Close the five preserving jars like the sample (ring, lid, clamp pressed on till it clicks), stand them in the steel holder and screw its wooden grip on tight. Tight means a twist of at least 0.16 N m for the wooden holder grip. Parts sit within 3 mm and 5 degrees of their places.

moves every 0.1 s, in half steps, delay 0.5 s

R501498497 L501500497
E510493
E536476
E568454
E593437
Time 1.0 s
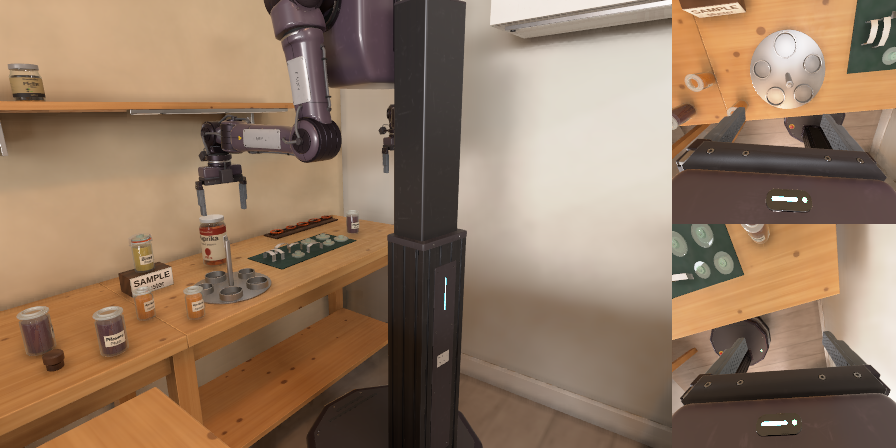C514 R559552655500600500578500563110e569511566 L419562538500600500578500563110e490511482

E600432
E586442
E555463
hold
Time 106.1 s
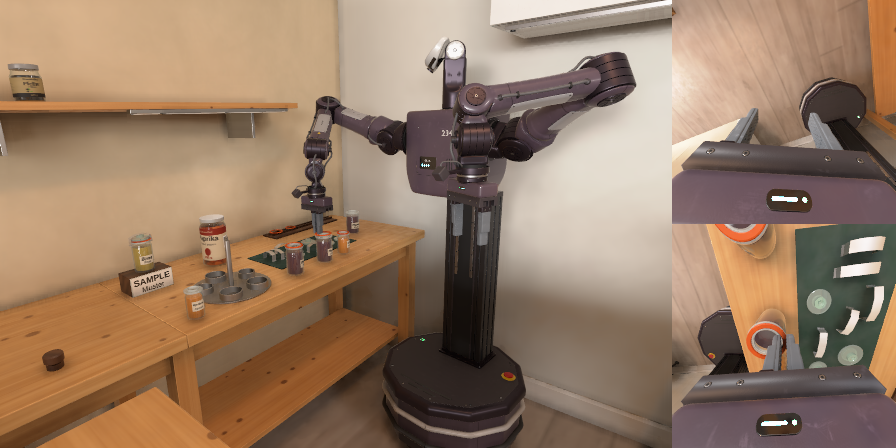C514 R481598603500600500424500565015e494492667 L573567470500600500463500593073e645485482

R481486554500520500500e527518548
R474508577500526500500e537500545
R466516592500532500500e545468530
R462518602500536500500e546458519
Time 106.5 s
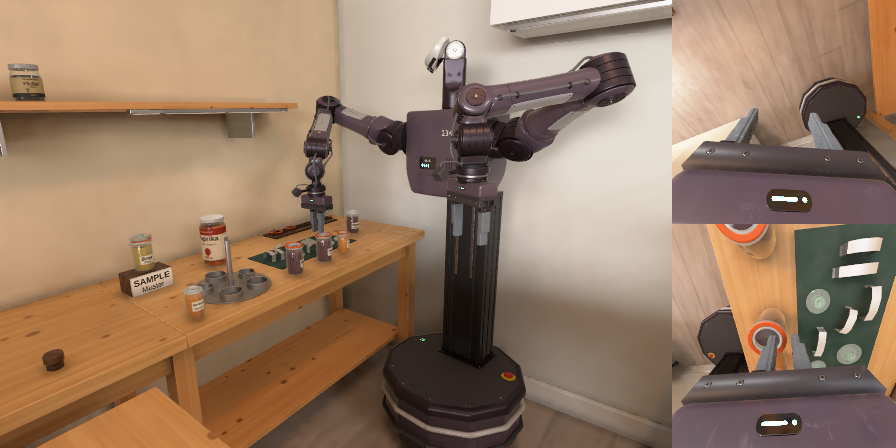C514 R482595603500600500424500565020e495491668 L573567470501600500463500593073e645485482

R460518609503540501500e540462515
R458520615503542501500
R456522620500544500500
R454522621500544500500
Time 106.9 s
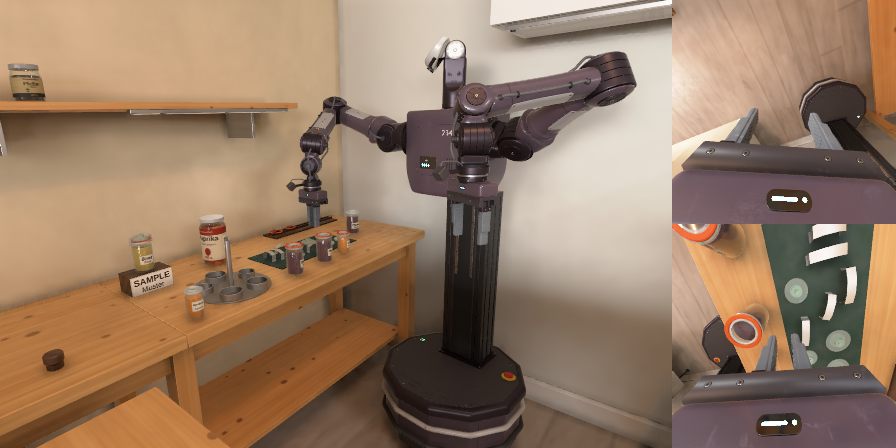C514 R476595618500600499438501578020e503490677 L573567470500600500463500593073e645485482

R456522620500544500500
R455520619501544502500
R455520619501544502500
R454520617501544502500
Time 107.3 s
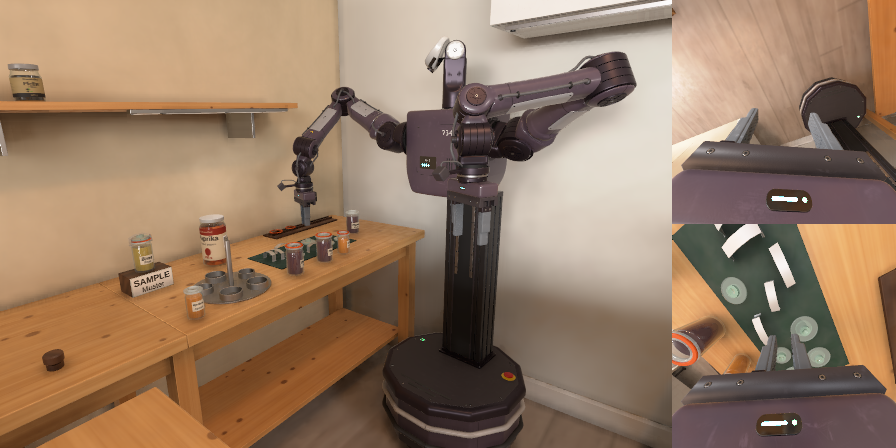C514 R466600642500600500465500594020e511483680 L573567470500600500463500593073e645484482

R458520614502542499500
R460520609502540499500
R466516592501534502500
R474512573501526502500
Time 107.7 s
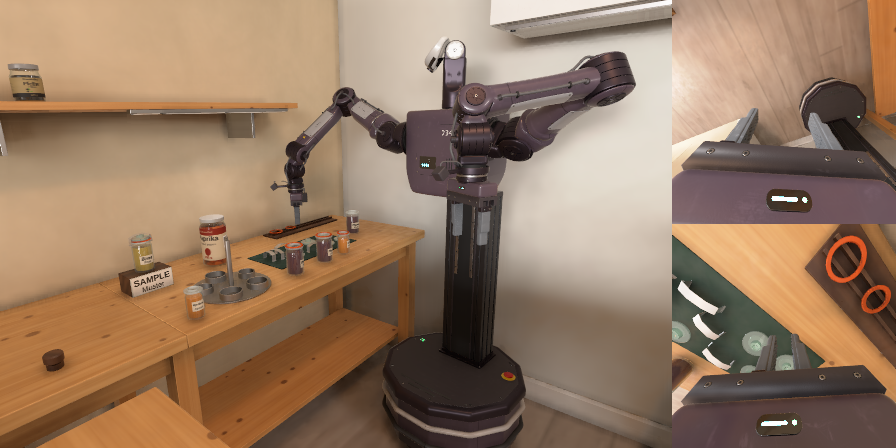C514 R455604669500600500498500600020e512485682 L573567470500600500463500593073e645484482

R484506545501516502500
R495500518
R499496503503502501500
R502496499
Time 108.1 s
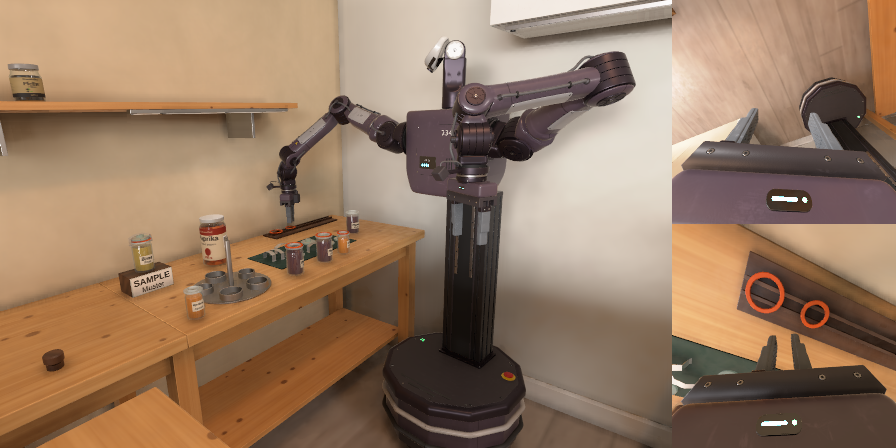C514 R446609692500600500528500596020e507494684 L573567470500600500463500593073e645485482

R504498499500500500500
hold
hold
R502498499
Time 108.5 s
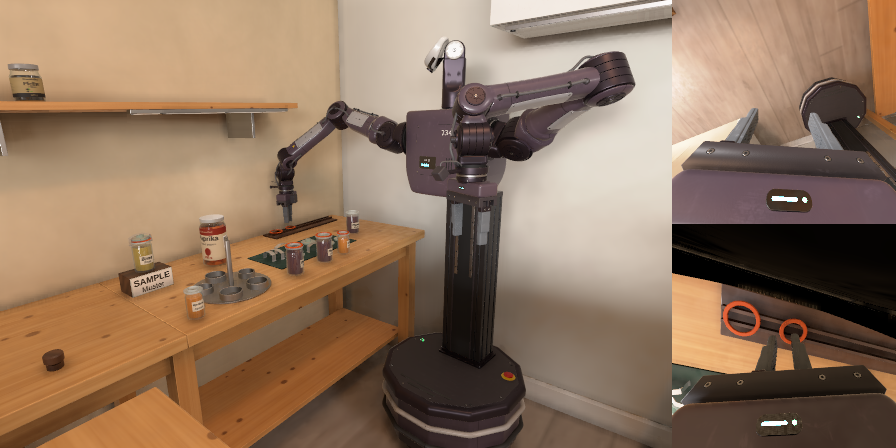C514 R443610698500600500535500594020e506497684 L573567470500600500463500593073e645485481

hold
hold
hold
R502498499
hold
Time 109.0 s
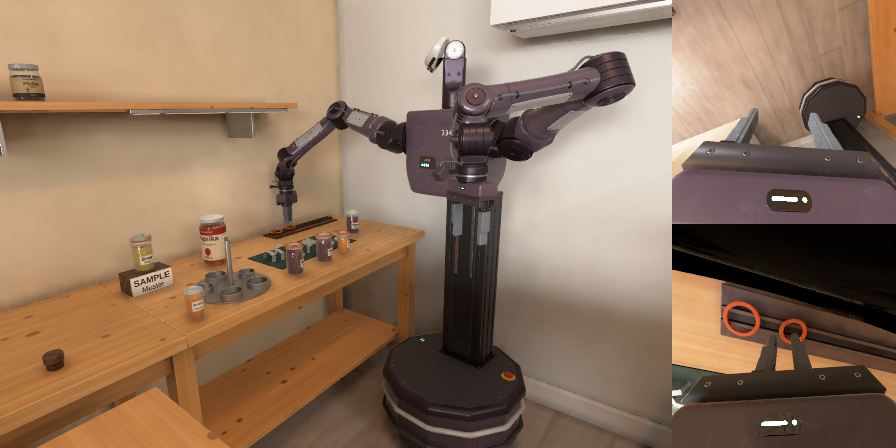C514 R443610698500600500535500594020e506497684 L573567470500600500463500593073e645485481

hold
R504500499
R503514497
R503528497
R502530499
R503524501
R503518501
R502510499
R504504499
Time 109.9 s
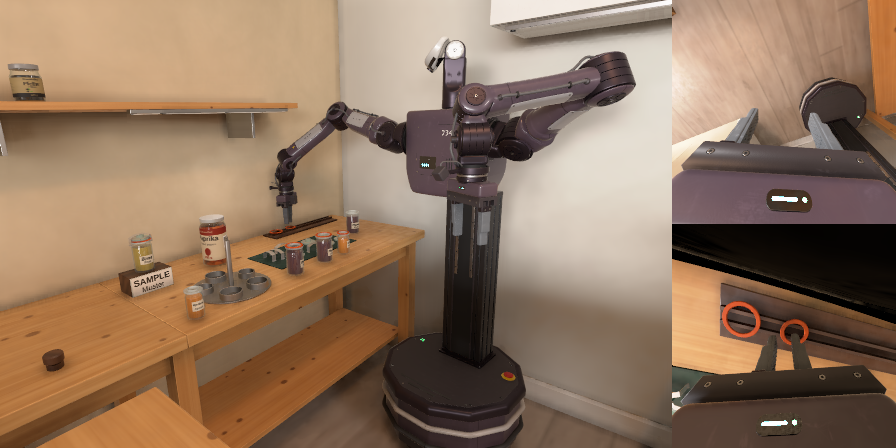C514 R443614697500600500535500594020e505499684 L573567470500600500463500593073e645485481

hold
hold
R502500499500500500480
hold
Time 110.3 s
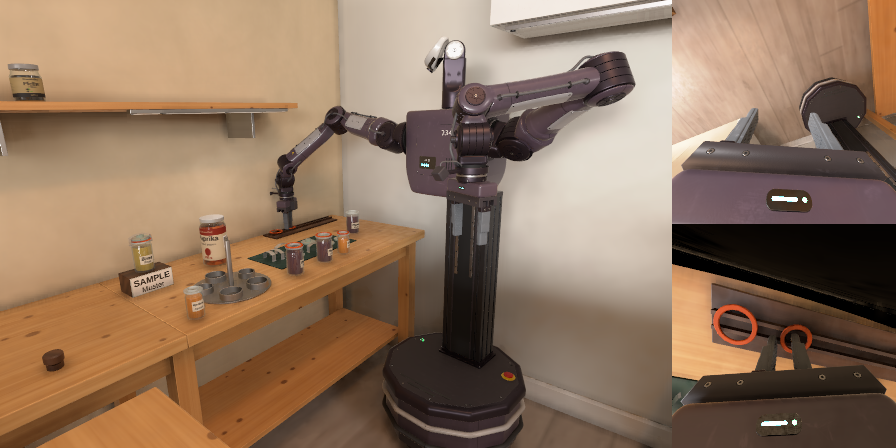C514 R443618698500600500535500594020e504502683 L573567470500600500463500593073e645485482

hold
hold
hold
hold
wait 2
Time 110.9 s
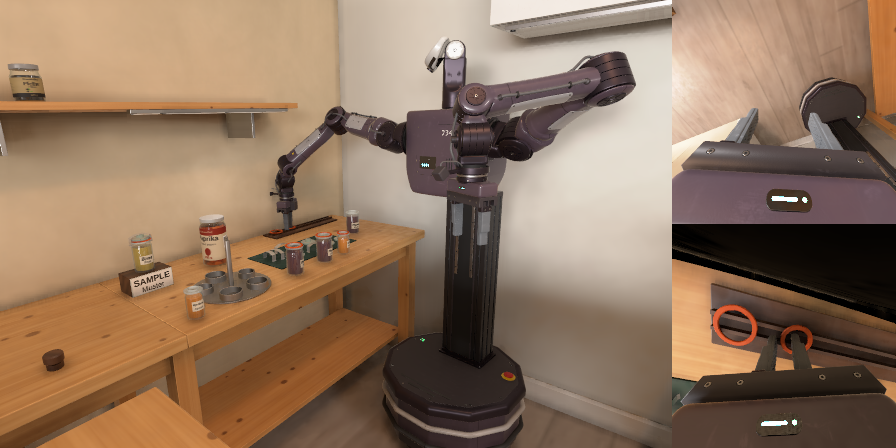C514 R443618697500600500535500594018e504502684 L573567470500600500463500593073e645484482

R504476501
R505454494500498500500
R509454455500490500500e511460495
R517470411500480500500
R520478387500476500500
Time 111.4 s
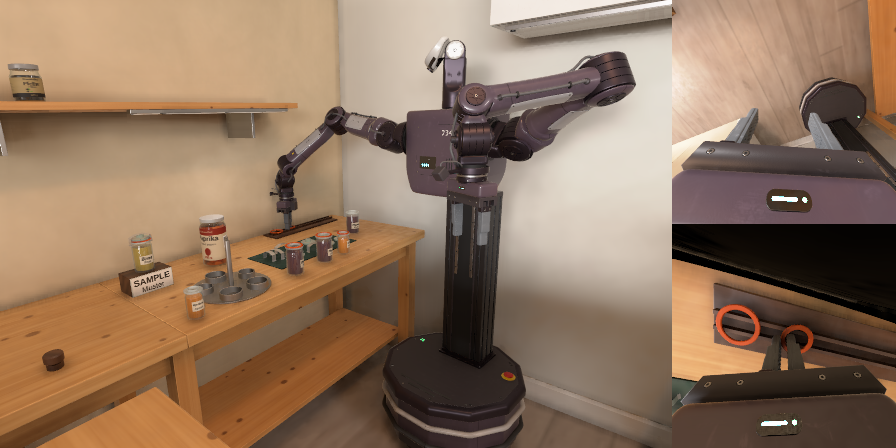C514 R443618697500600500535500594008e504502683 L573567470500600500463500593073e645484481

R520478381498474501500
R521478378498474501500
R523478378500474500500
R521478378500474500500
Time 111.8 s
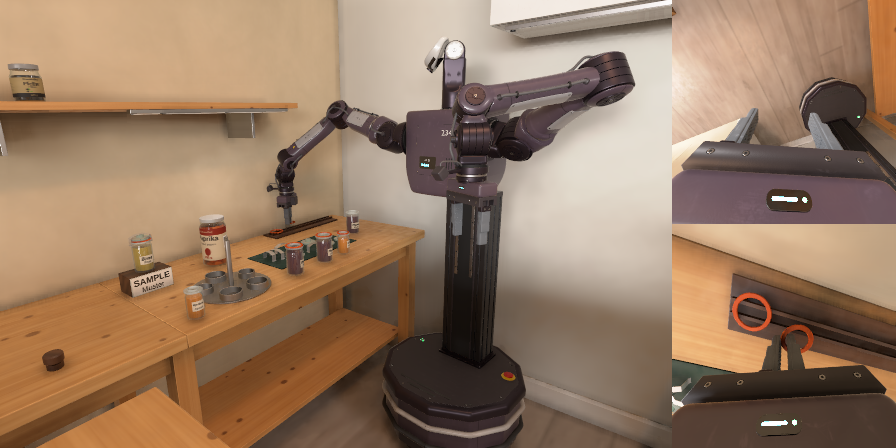C514 R445610688500600501528500596008e507494683 L573567470500600500463500593073e645485482

R521478378499474498500
R523478378499472498500e472534490
R522480387500474500500
R514486424500484500500
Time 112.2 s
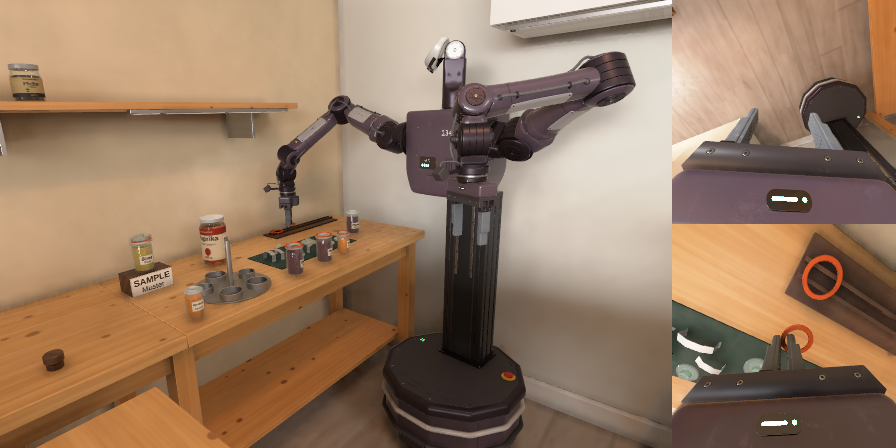C514 R449606661499600500509500600008e507492682 L573567470501600500463500593073e645485482

R508492464498492501500
R505496484498496501500
R505496484500496500500
R505496484
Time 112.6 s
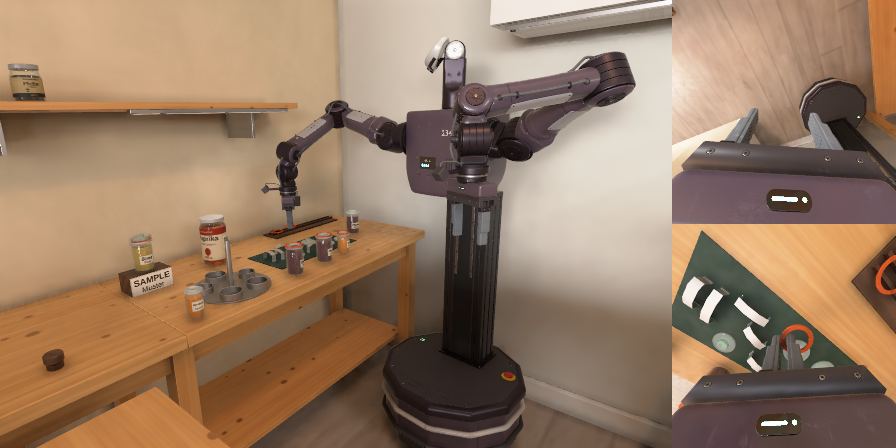C514 R454602635500600500488500599008e502499680 L573567470500600500463500593073e645485482

R504496486500498500500
R506496486500496500500
R505496484500496500500
R506496486500496500500
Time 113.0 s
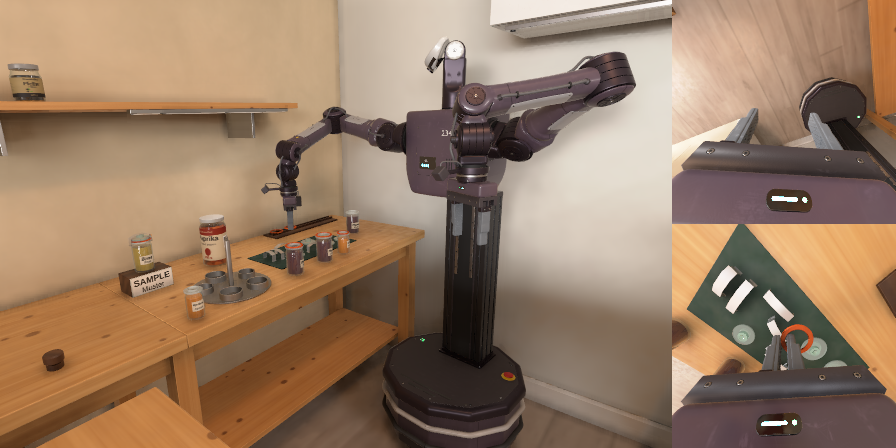C514 R454600628500600500483500599008e500503680 L573567470500600500463500593073e645485482

R506496486
R505494484500496500500
R506494486
R504494492501498502500e494514495 Le497500499
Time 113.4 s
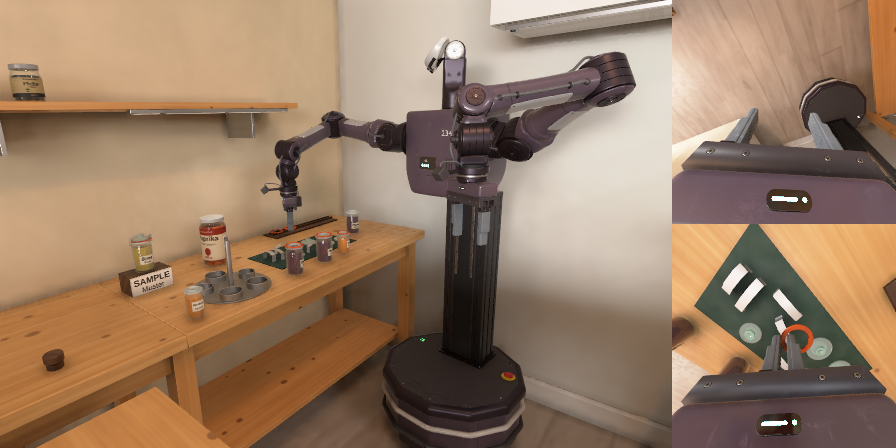C514 R455600625500600500481500598008e498508680 L573567470500600500463500593073e645485482

R506496492501498502500e493488492
R508494479500494500500e486472483
R511490448498488501500e474428456
R516484422498482501500e465398427
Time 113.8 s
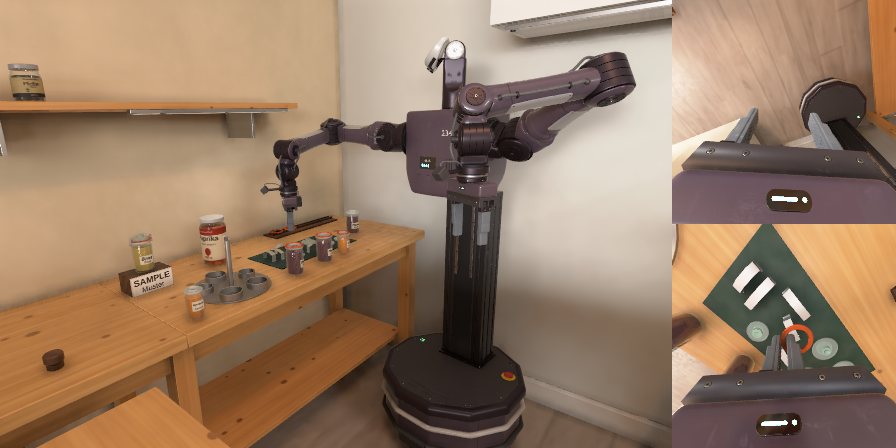C514 R455599621500600500479500598008e497516679 L573567470500600500463500593073e645485482

R519480404500480500500e462414411
R520478389500476500500
R520478381498474501500
R521480378497472499500
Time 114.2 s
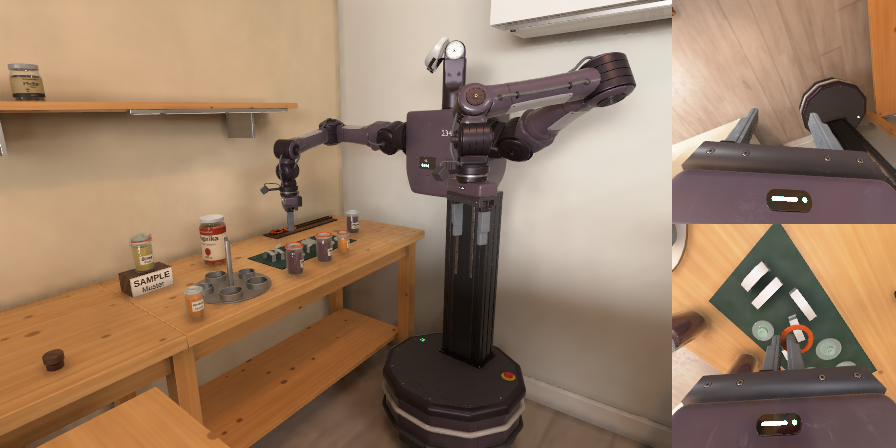C514 R456598615499600500474500597008e494508675 L573567471500600500463500593073e645485481

R522480380497472499500
R521482385498476501500e488482395
R518486396498478501500e492494406
R514490418500482500500
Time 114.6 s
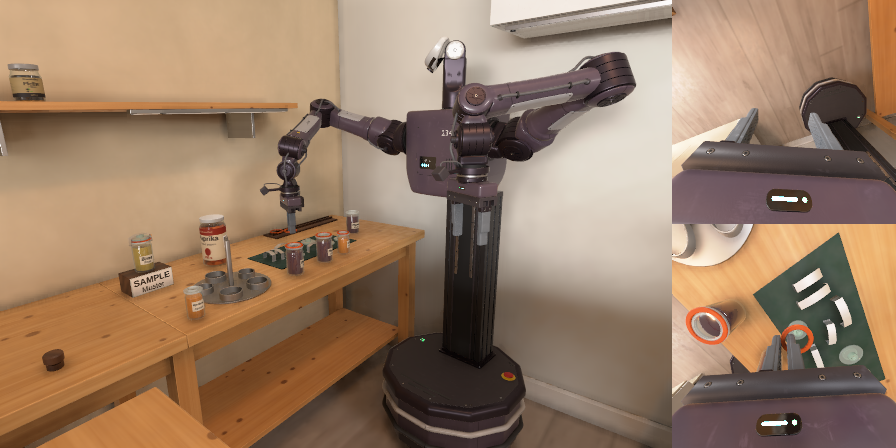C514 R460594592499600501458499591008e487492653 L573567470500600500463500593073e645485481

R510492445498488501500
R507494475498494501500
R501496496
R499498503
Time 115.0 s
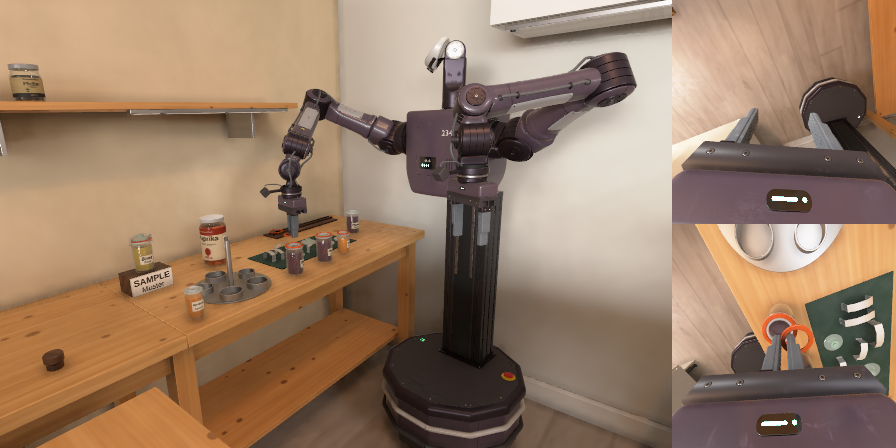C514 R465591567500600500441500581008e484487631 L573567470500600500463500593073e645485482

hold
hold
hold
R499500504
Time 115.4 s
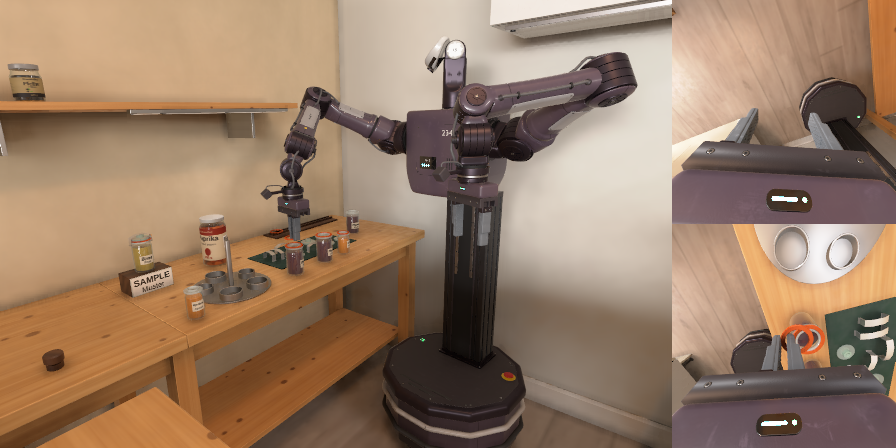C514 R466590559500600500437500577008e484486624 L573567470500600500463500593073e645485481

hold
hold
hold
B501500500
B505500500
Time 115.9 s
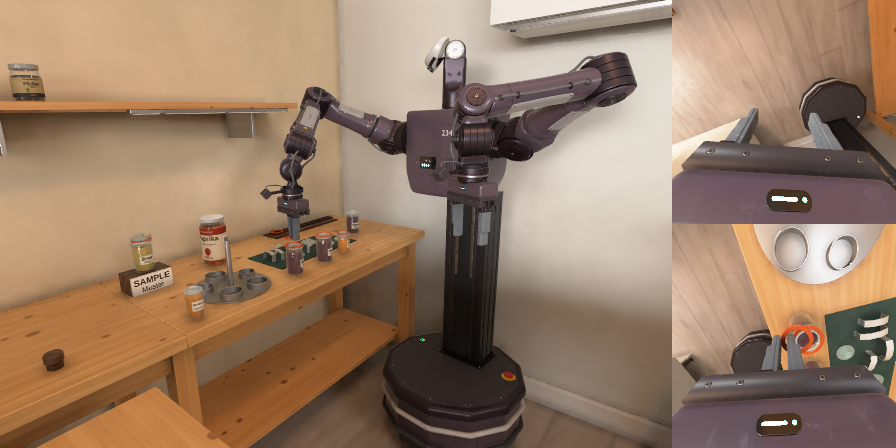C514 R466590559500600500437500577008e484486624 L573567470500600500463500593073e645485481

B511501500
B518502500
B524502500
B530503500
B535503500
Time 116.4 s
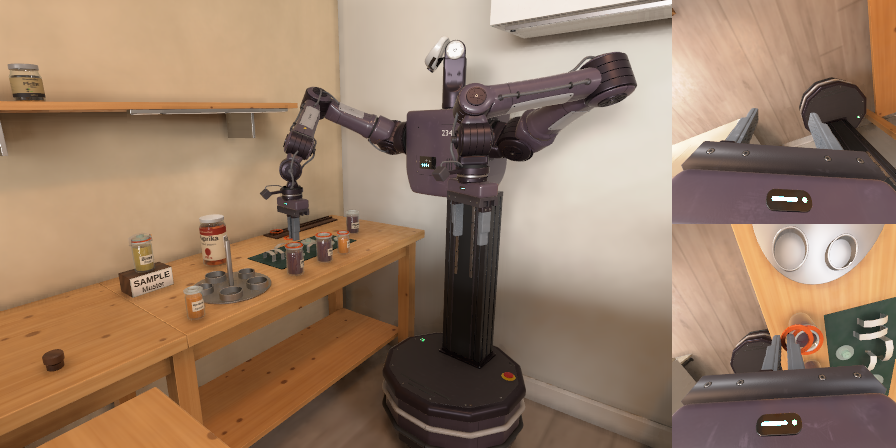C514 R465590559500600500437500577008e484486624 L573567470500600500463500593073e644485481

B540504500
B544504501
B547504501
B549504500
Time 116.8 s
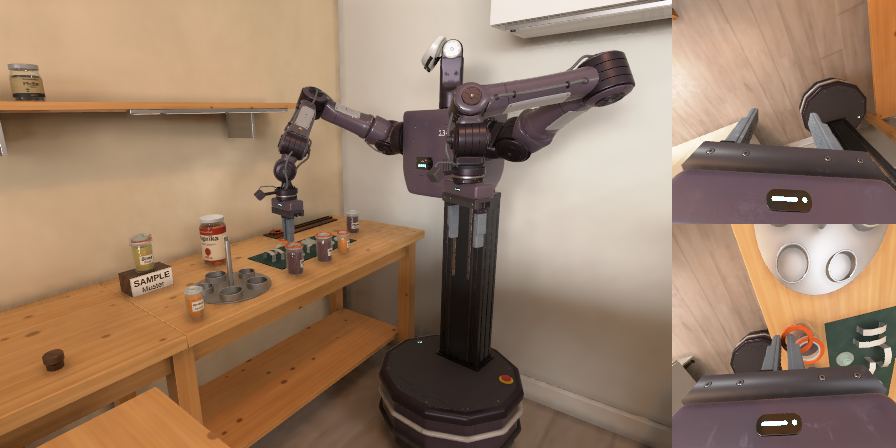C514 R459591553500600500437500577008e477486616 L567567463500600500463500593073e638485473

B551505500
B551505500
B551504500
B551504500
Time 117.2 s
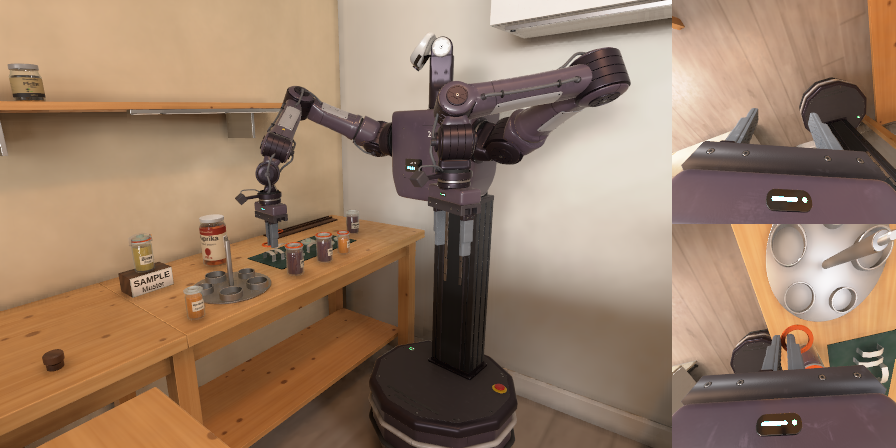C514 R448590539500600500437500577008e465486602 L556567450500600500463500593073e625485459

B549504501
B546504501
B543504500
B539504500
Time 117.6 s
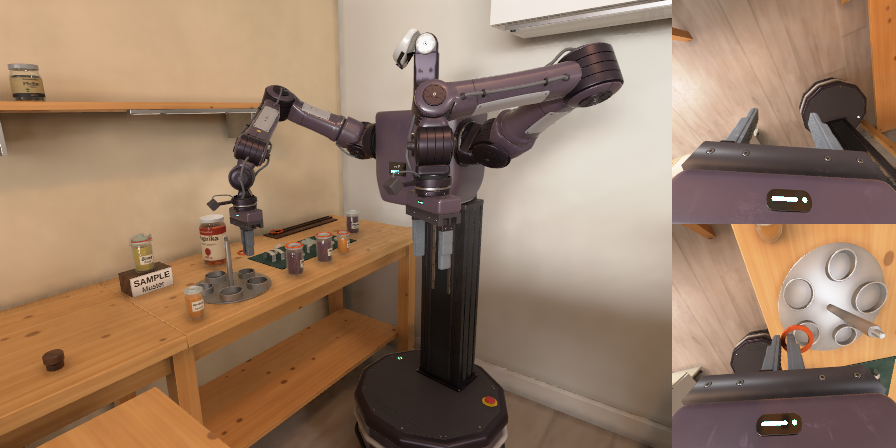C514 R433591522500600500437500577008e450486585 L541567433500600500463500593073e611485442

B533503500
B528502500
B523502500
B516502500
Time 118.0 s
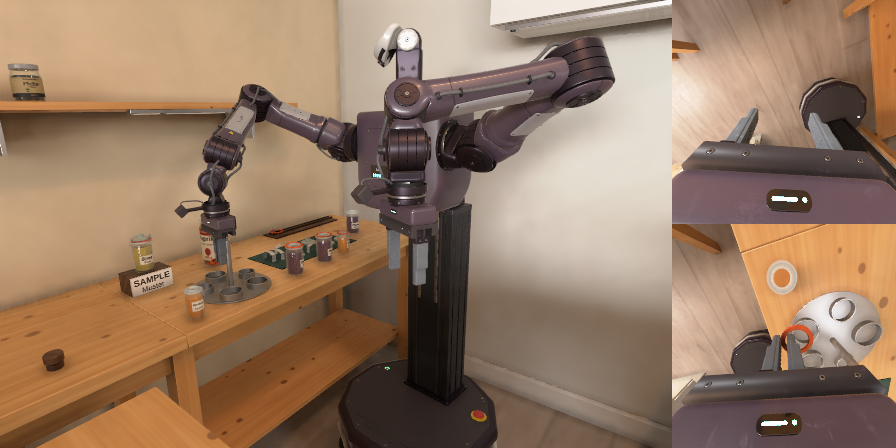C514 R419591505500600500436500577008e436486569 L527567417500600500463500593073e597485427

B510501500
hold
hold
hold
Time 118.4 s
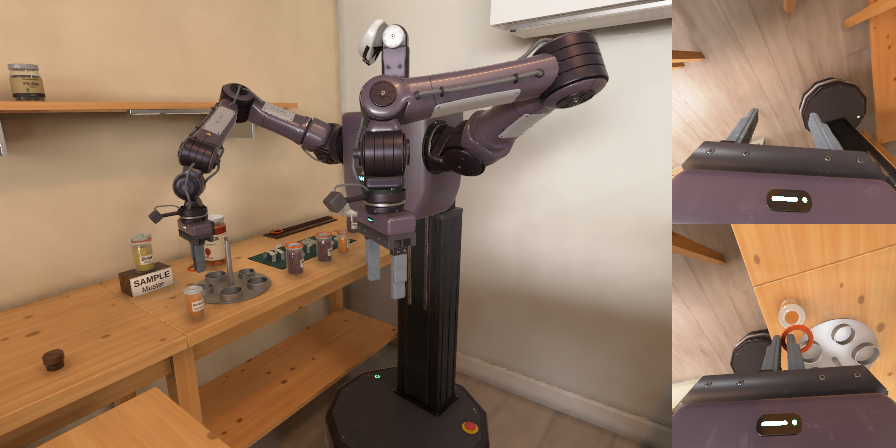C514 R410591495500600500436500577008e428486560 L518567406500600500463500593073e589485417

hold
hold
hold
hold
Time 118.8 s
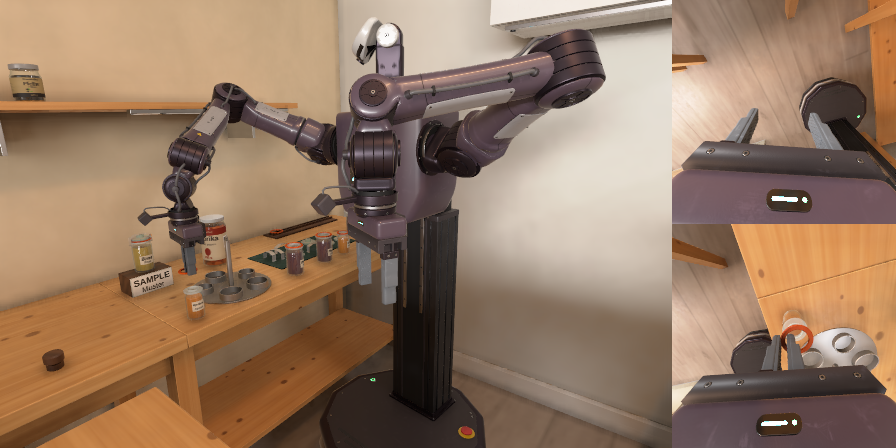C514 R407591492500600500436500577008e426486558 L515567403500600500463500593073e588485415

hold
R504510505500492500500
R506520506500486500500
R507526508500484500500
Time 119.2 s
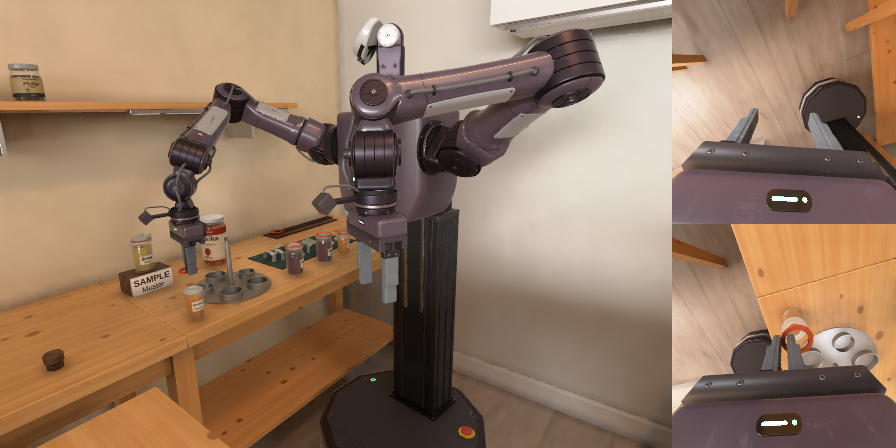C514 R407591492500600500437500577008e426486557 L515567403500600500463500593073e587485415

R507522508500484500500
R504514507500490500500
hold
hold
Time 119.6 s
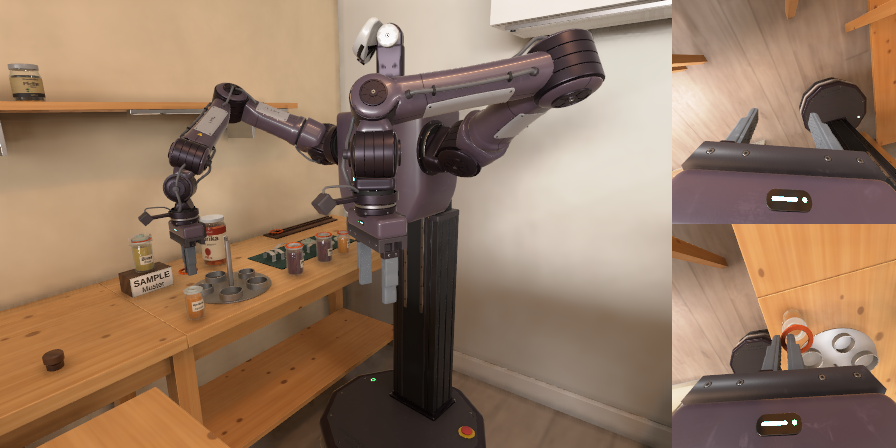C514 R408592493500600500433500575008e426487557 L515567403500600500463500593073e587485415

hold
hold
R502510501
R502520501
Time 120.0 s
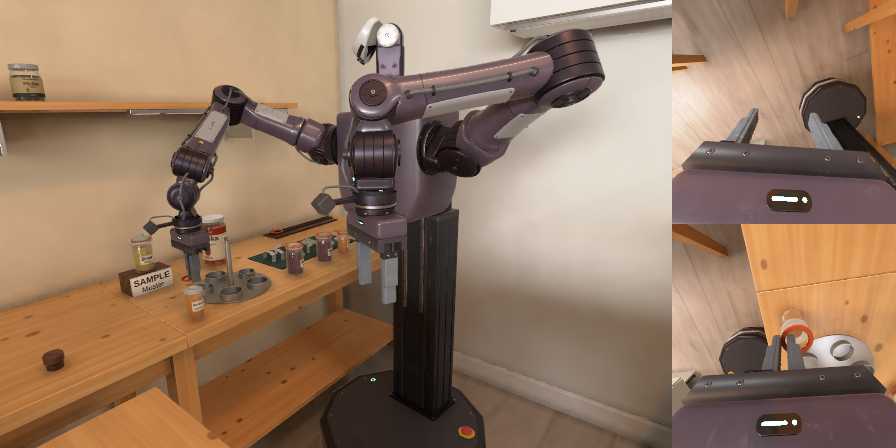C514 R409596494500600500427500568008e425488557 L515567403500600500463500593073e587485415

R501524502
R501520502
R501512502
R502508501
hold
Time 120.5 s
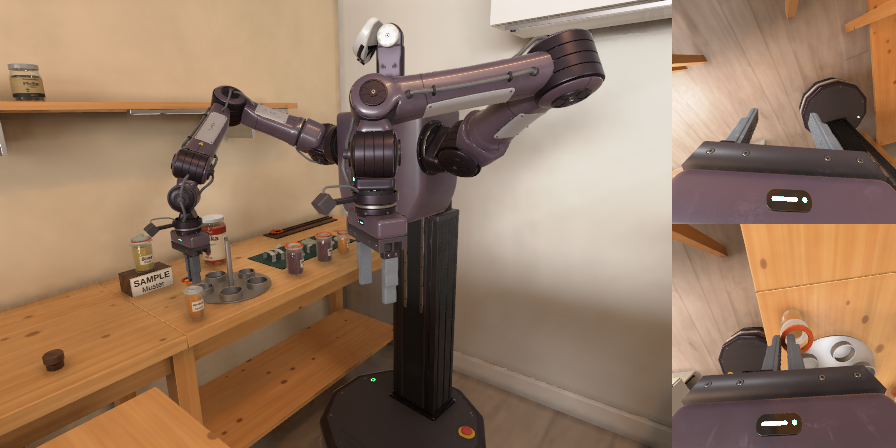C514 R409599494500600500427500569008e425489556 L515567403500600500463500593073e587485415

hold
hold
R501500502500500500512
hold
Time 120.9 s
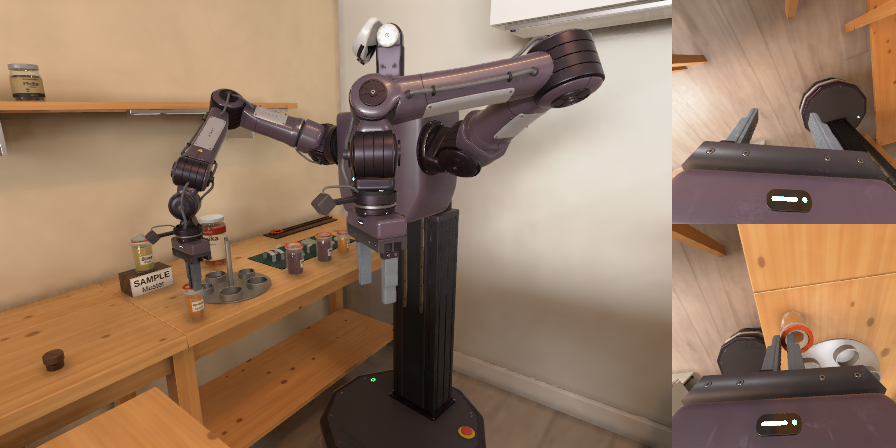C514 R409602494500600500427500569008e424491555 L515567403500600500463500593073e587485415

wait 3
R499500502
R499488502
R501466502
R509450524498504501500
R523452568500512500500
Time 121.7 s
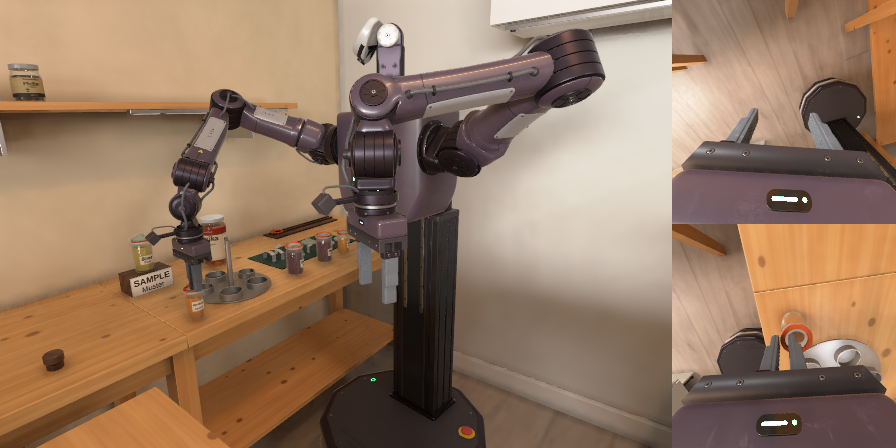C514 R409602494500600500427500568020e424491555 L516567403500600500463500593073e587485415

R533456603500520500500
R538456616500524500500
R539456620500524500500
R539456622502524499500
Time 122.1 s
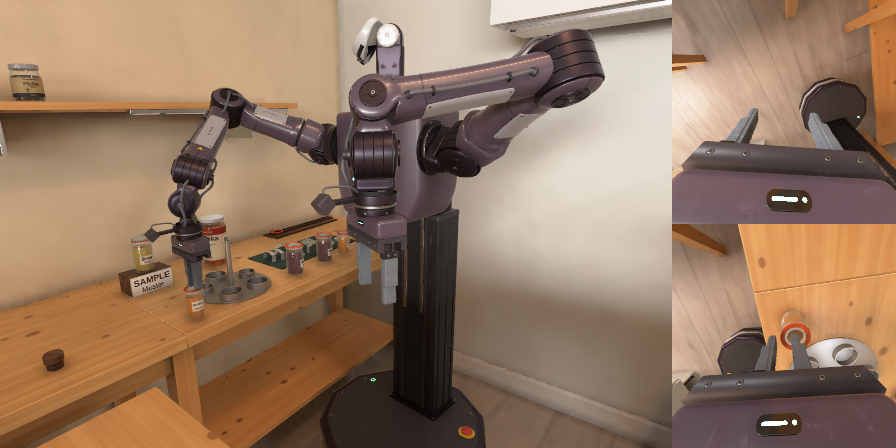C514 R409597494500600500427500569020e425488559 L515567403500600500463500593073e587485415

R533464603502520499500
R524480570502514499500
R515490548502510499500e519536540
R510492541502508499500e521510529
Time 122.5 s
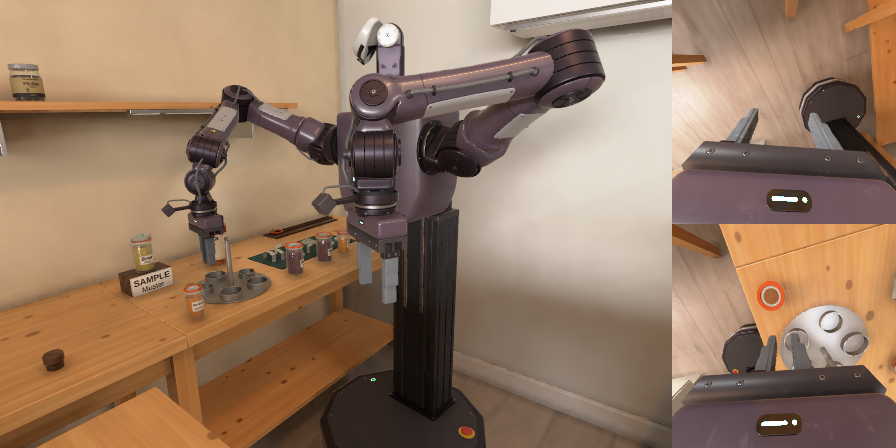C514 R416588516499600499438500579020e430488587 L515567403500600500463500593073e587485415

R512490540502508499500e527490527
R513490542502508499500e531480526
R513492544502508499500e537466526
R517502555500510500500e556440527
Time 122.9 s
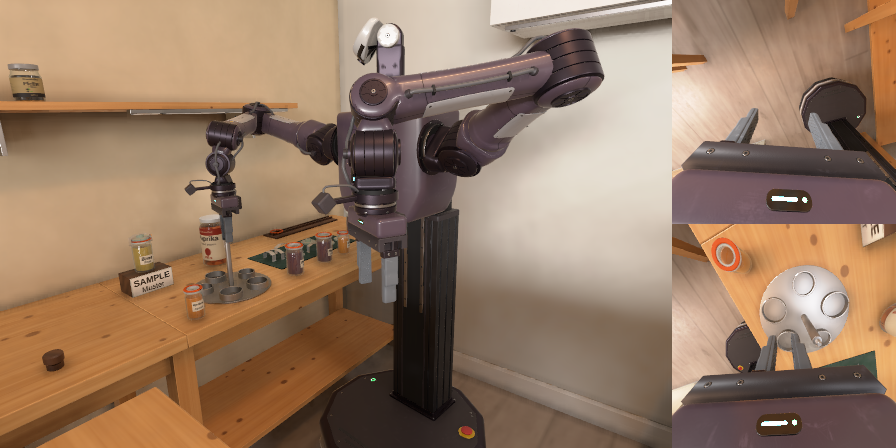C514 R422581535499600499449501586020e437502607 L515567404500600500463500593073e587485415

R519510568500514500500e571430528
R520514573500516500500e575440525
R522518585500516500500
R524522608500520500500
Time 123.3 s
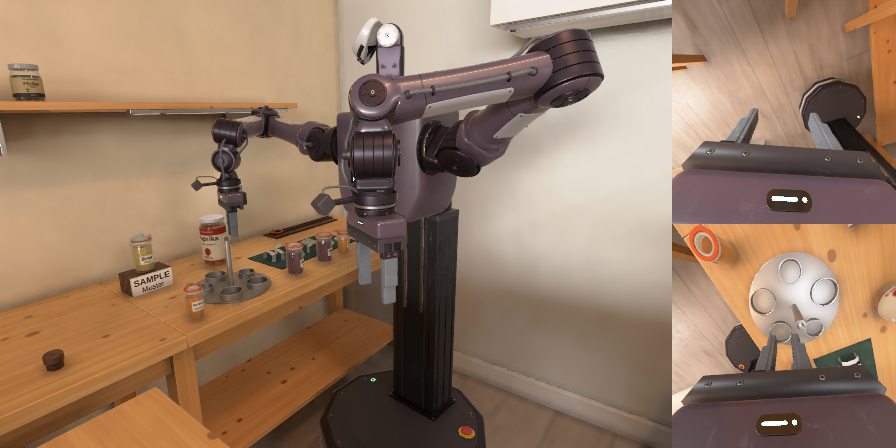C514 R424580543500600500454500589020e444498613 L515567403500600500463500593073e587485415

R527524622500524500500
R526526628500526500500e597476516
R523526629500526500500e585496518
R520526628500526500500e570498510
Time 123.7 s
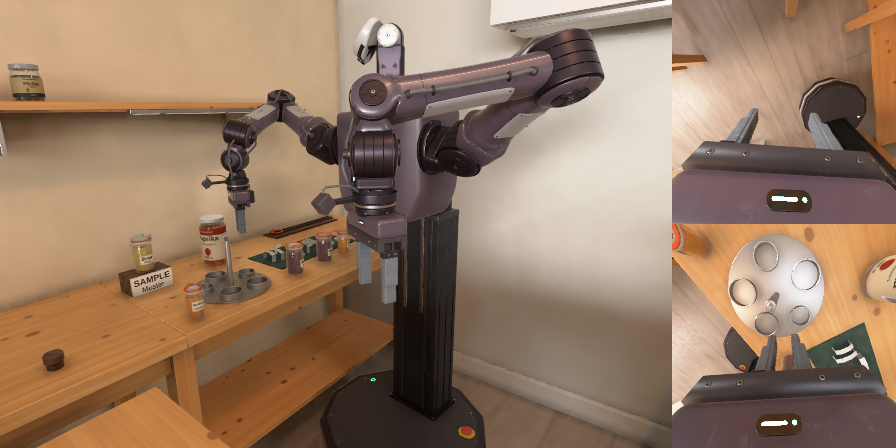C514 R427582557500600500464500593020e462484620 L515567403500600500463500593073e587485415

R518528628502526499500e551494501
R514528629502524499500e533498498
R512526628500524500500e518500499
R508524629500526500500e502498499
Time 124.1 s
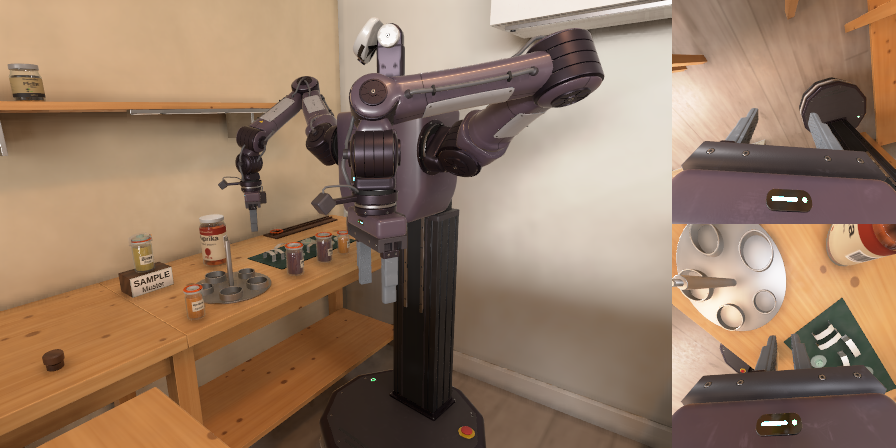C514 R432588584500600499481501598020e484478624 L515567403500600500463500593073e587484415

R506526628502526499500
R504526629502524499500
R501526627500524500500
R499526628500524500500
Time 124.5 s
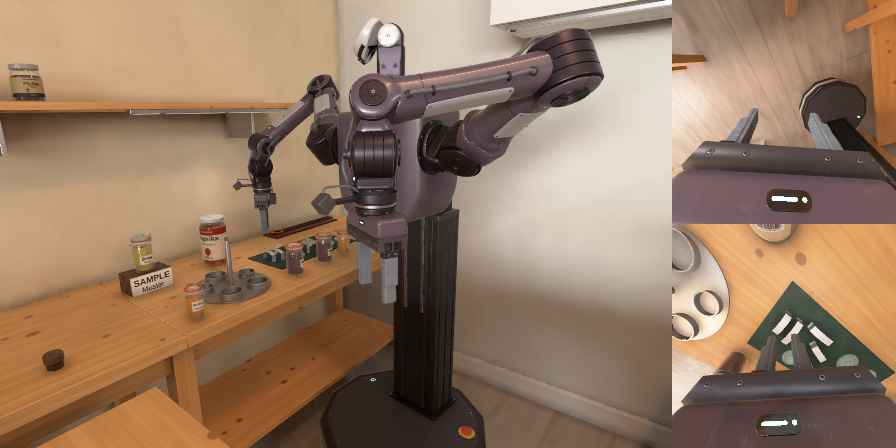C514 R435594612500600499500501600020e493477624 L515567403500600500463500593073e587485415

R499526628502526499500
R497526628502526501500
R494524625502524501500
R494522619501522502500
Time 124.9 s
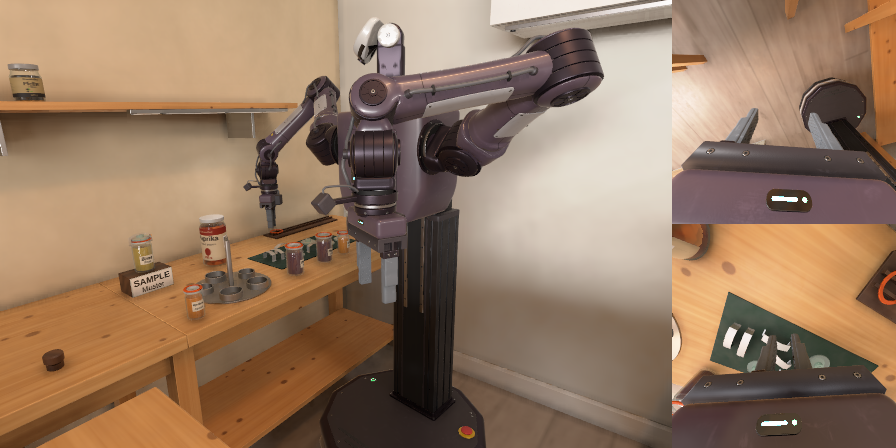C514 R436600641500600499519501598020e489481626 L515567403500600500463500593073e587484415

R496520602500520500500
R497516580502516499500
R497510551502512501500
R498502521
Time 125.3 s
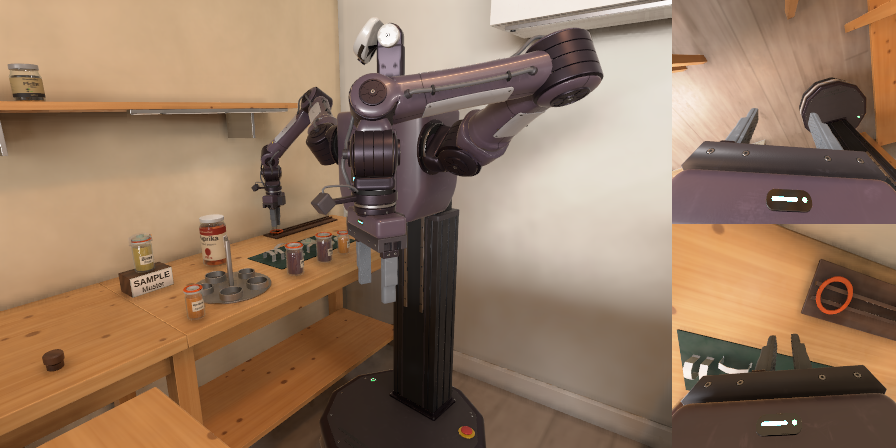C514 R435606669500600499538500593020e481492630 L515567403500600500463500593073e587484415

R501498504
hold
hold
hold
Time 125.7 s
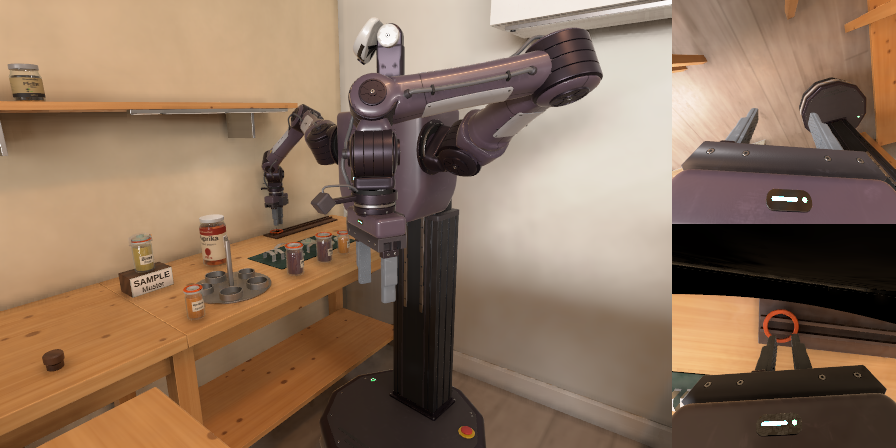C514 R434611689501600499550500587020e472504632 L515567404500600500463500593073e587485415

hold
hold
R504498499
hold
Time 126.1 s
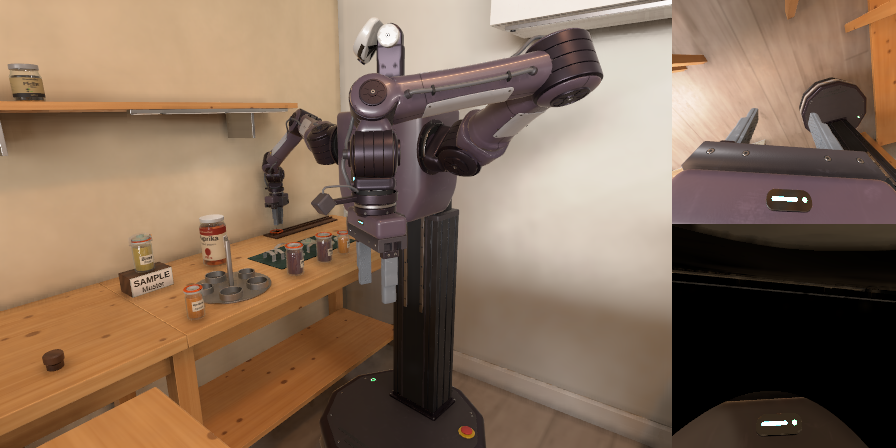C514 R433611690500600500551500586020e472504632 L515567403500600500463500593073e587485415

hold
hold
R506518500
R509536503
R507534502
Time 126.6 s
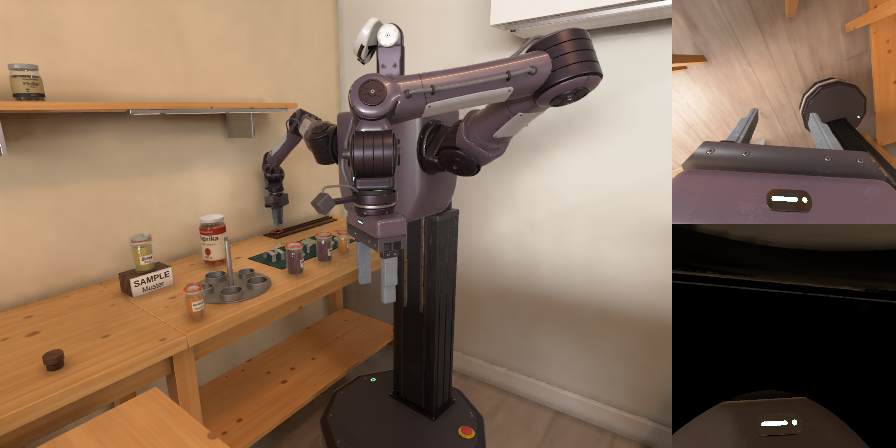C514 R434611690500600500551500586020e472504632 L515567403500600500463500593073e587484415

R502522501
R502510499
hold
hold
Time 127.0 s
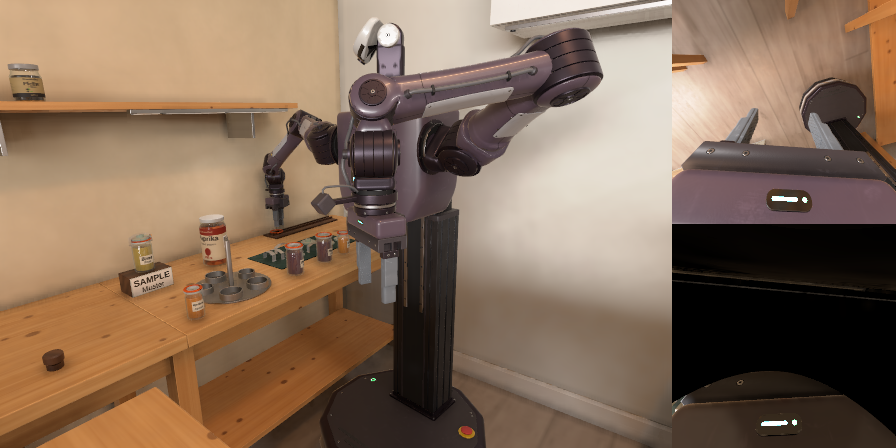C514 R434615691500600500551500586020e472507632 L515567403500600500463500593073e587484415

R502500501500500500480
hold
hold
hold
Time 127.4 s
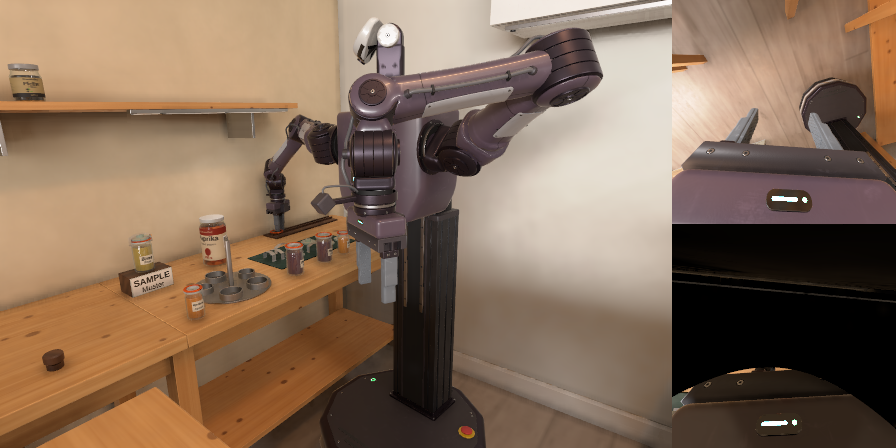C514 R434618691500600500551500586020e472509632 L515567403500600500463500593073e587484415

hold
hold
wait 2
R501476498
R501454491500498500500
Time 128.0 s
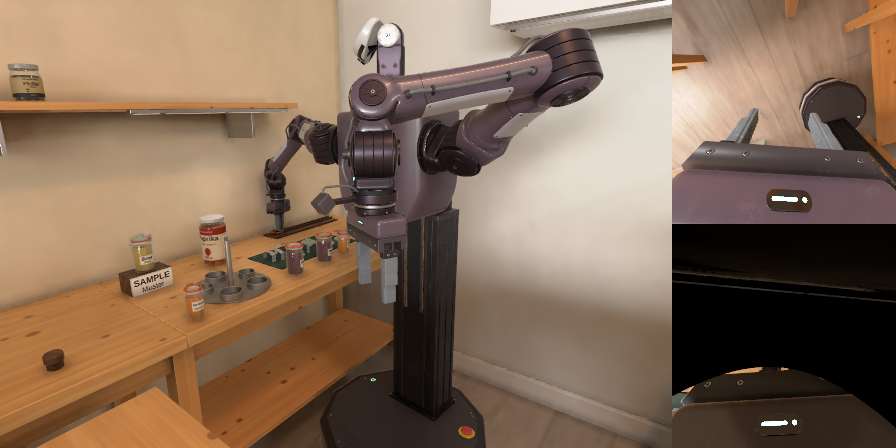C514 R435618691500600500551500586007e471509632 L515567403500600500463500593073e587484415

R506454456500486500500
R502464411500472500500
R498466385500466500500
R498468377498462501500
R500470377498462501500
